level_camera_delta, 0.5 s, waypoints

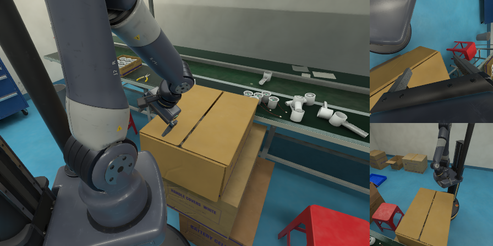R -116 404 537, -44 85 28, -69 -52 50, 110. Camera 1381, -1 61 79, 100 1 0

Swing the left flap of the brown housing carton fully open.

R510529483507488505500
